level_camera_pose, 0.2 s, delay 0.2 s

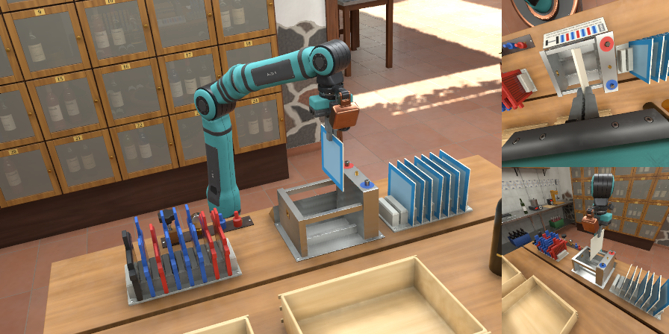R 158 611 1304, -3 100 -1, 96 3 27, 2. Base. Camera 1829, -5 46 88, 99 12 0
R539653576497600499596503527002 B500500500

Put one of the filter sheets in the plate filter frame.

R544662577494600498596506527000
